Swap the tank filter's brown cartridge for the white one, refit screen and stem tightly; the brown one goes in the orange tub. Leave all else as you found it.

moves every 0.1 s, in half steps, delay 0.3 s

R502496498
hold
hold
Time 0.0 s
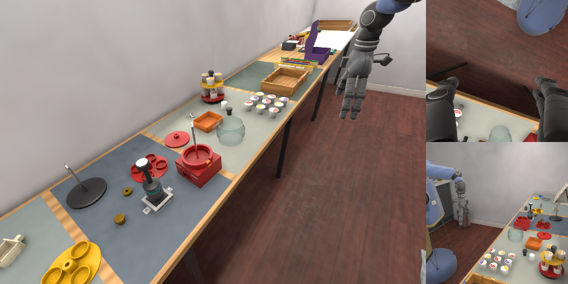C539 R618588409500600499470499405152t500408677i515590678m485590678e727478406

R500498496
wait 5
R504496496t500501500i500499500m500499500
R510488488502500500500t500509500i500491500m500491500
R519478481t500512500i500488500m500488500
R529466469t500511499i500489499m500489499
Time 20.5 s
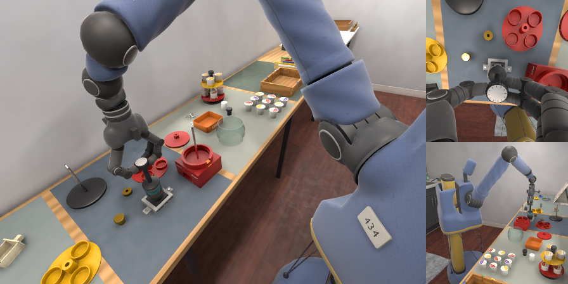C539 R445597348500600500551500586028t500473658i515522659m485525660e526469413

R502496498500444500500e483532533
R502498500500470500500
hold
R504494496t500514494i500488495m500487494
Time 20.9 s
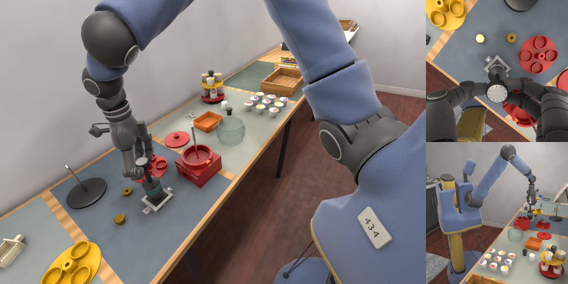C539 R445596348500600500487500599028t500473658i515522659m485525660e527467411

Rt500511496i500491497m500489496
Rt500508497i500493498m500492497
Rt500503499i500498499m500498499e489514514
R502498498500502500500t500499500i500501500m500501500e485522521
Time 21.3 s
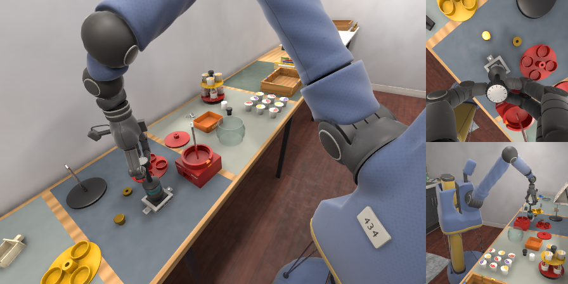C539 R445597348500600500474500597028t500473658i515522659m485525660e526470414

R502498498500504500500t500498499i500502499m500502499e485524519
R502498498500506500500t500497499i500503499m500503499e487524519
R502498498500508500500t500496500i500505500m500504500e485524519
R502496498500516500500t500495500i500509500m500506500e483528521
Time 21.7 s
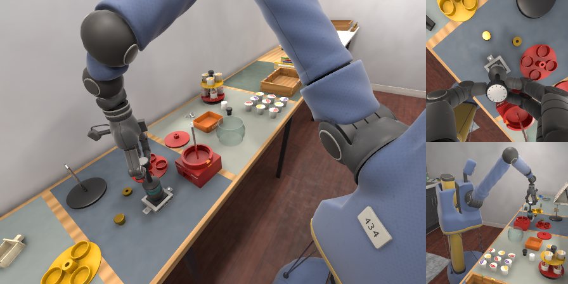C539 R445596348500600500475500597031t500471659i515523660m485526660e524472416

R502496498500532500500t500497500e481532525
R502498498500552500500t500499500i500504500m500502500e490516512
R502498498500574500500
R504496498502590500500
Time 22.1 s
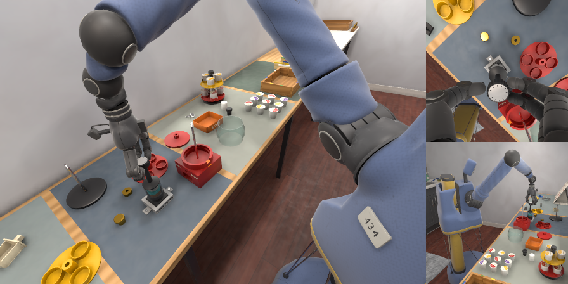C539 R445596348500600500482500598040t500467658i515528660m485530660e522476420

R502498500502596500500
R500498498500596502500
R502498498500596502500e489524520
R504498500500598500500
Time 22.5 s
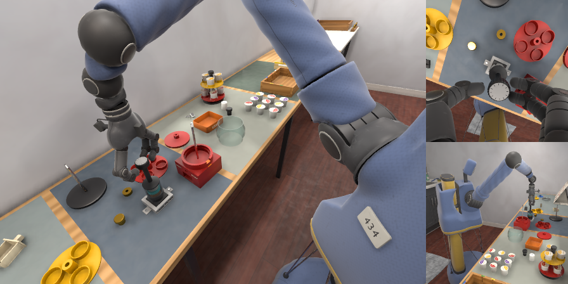C539 R445596348500600500535500594044t500466658i515533660m485533660e520479422

R502498500500598500500
R502496498500598500500
R502496498500596500500e489522514
R502498498500594500500
